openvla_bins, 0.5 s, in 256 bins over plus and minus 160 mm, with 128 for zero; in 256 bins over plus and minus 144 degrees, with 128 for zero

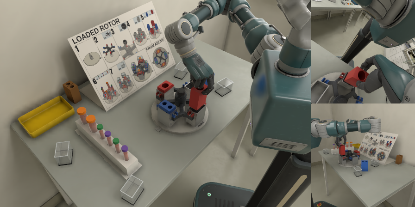R 165 -59 913, 1 71 70, 73 47 -49, 33, tips 15 21 124, 24 69 126, 7 69 125, -10 42 56, -22 42 51. Base. Camera 1583, -1 -71 -71

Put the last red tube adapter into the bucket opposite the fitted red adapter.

130 139 139 128 128 128 49 128 128 128 128 128 128 128 128 128 128 128 128 128 128 128 128 128 128
